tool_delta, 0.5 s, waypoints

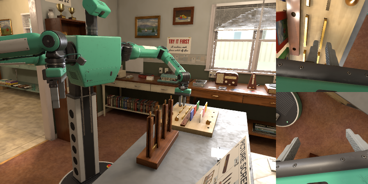R -288 207 672, 0 100 0, 20 0 -98, 110. L 333 443 1351, 0 100 0, -89 0 46, 18. Base. Camera 527, 0 25 97, 100 -1 0

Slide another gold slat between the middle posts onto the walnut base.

R500500500500500500500 L500500534 B500500500
